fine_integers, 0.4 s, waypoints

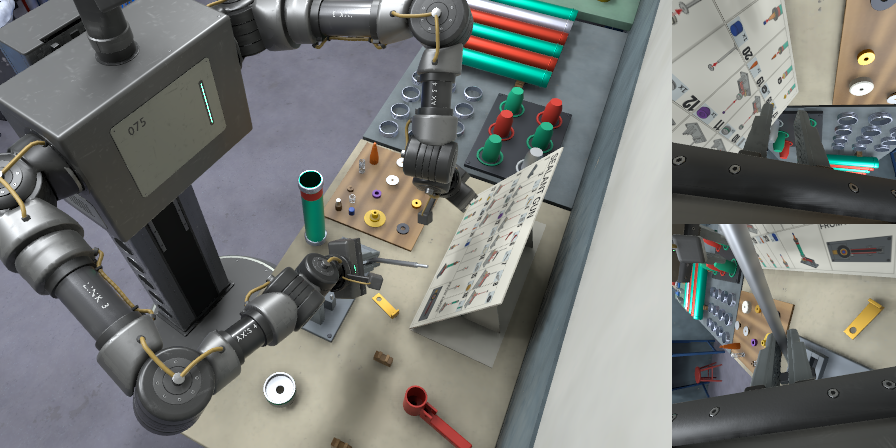R 464 135 159, 11 79 -61, 54 -56 -63, 9. L 532 384 156, 13 51 -85, -97 25 0, 25. Base. Camera 763 -368 1109, -36 46 -82, 81 59 -2
46359,13524,15888,-21848,-5796,-4370,925,53153,38366,15551,-16348,21005,4692,2454,0,0,0

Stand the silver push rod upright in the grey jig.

40175,16418,16367,-17181,-13812,-7286,0,53161,38374,15554,-16346,21003,4691,2454,0,0,0
